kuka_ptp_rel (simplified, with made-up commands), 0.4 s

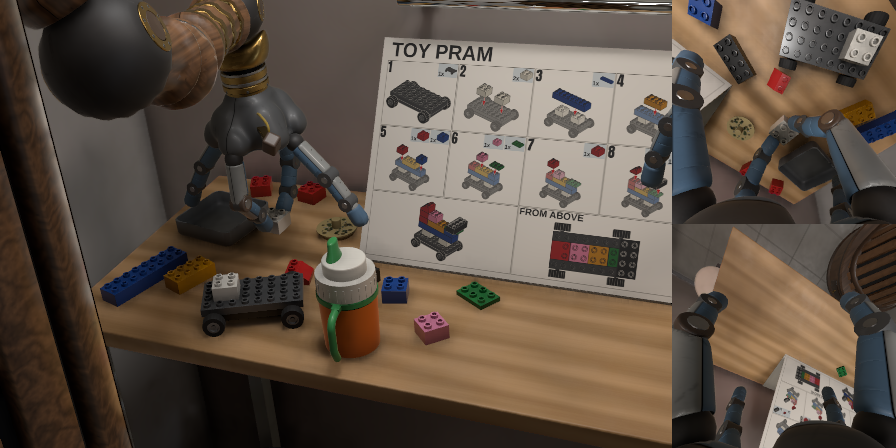R joints 70 38 -90 97 38 -95 -66, 603 -335 220, 0 0 -100, 0 100 0, 195, tips 0 -110 179, 109 0 179, 0 109 179, -109 0 179. L joints -67 25 102 87 -21 -83 -23, 548 279 72, 2 -5 -100, -98 -17 -1, 25, tips 0 21 178, 133 0 167, 0 -23 178, -134 0 167. Torso joints 627. Base. Camera -314 -594 716, 66 58 -48, 62 -78 -10

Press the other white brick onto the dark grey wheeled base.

R: PTP_REL {A1 -0.17, A2 -0.01, A3 0.02, A4 -0.12, A5 -0.05, A6 0.04, A7 0.07}
L: PTP_REL {A1 -12.54, A2 7.99, A3 15.13, A4 8.94, A5 -5.07, A6 2.19, A7 10.89}
L: GRIP(9.9)
L: SET_thumb({thumb_x 0.0, thumb_y 2.8, thumb_z 2.9})
L: SET_index({index_x -8.6, index_y 0.0, index_z 5.6})
L: SET_middle({middle_x 0.7, middle_y -3.1, middle_z 3.0})
L: SET_ring({ring_x 8.5, ring_y 0.0, ring_z 5.5})
